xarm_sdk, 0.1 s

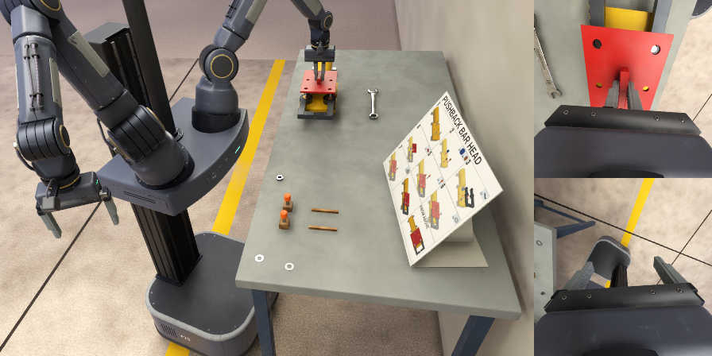R 98 -449 1075, 0 0 -100, -76 -65 0, 110. L 259 589 936, 0 0 -100, -97 -26 0, 14. Base. Camera 750 -823 1712, -36 67 -65, 90 42 -7
right.set_servo_cartesian([98.2, -449.1, 1075.1, 179.9, 0.0, -49.7])
right.set_gripper_position(850)
left.set_servo_cartesian([259.4, 589.0, 936.0, 180.0, -0.1, -75.0])
left.set_gripper_position(106)
base.move(0.0, 0.0, 0.0)

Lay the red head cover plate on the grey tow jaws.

right.set_servo_cartesian([98.0, -449.4, 1074.9, 180.0, 0.0, -49.7])
left.set_servo_cartesian([259.7, 588.7, 937.6, 180.0, -0.1, -75.0])
left.set_gripper_position(0)
